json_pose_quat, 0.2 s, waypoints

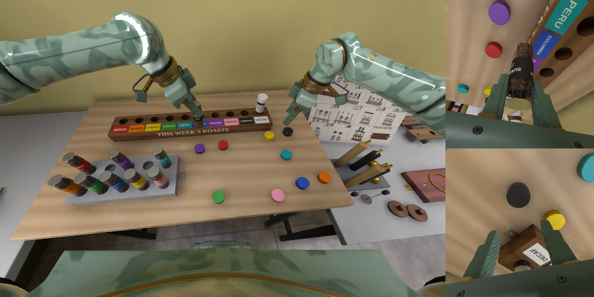R 554 -237 79, 8 15 -98, -91 41 -1, 54. L 517 76 142, 11 -41 -91, 96 26 0, 29. Base. Head 0 56. Camera 161 0 453, 56 0 -83, 0 -100 0
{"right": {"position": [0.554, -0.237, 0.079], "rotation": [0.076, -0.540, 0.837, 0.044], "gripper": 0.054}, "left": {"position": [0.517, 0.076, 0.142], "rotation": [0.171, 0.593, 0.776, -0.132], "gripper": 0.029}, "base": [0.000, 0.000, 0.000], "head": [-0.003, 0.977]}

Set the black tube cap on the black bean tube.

{"right": {"position": [0.543, -0.252, 0.059], "rotation": [0.074, -0.540, 0.837, 0.044]}, "left": {"position": [0.545, 0.030, 0.139], "rotation": [0.175, 0.591, 0.776, -0.130], "gripper": 0.019}}
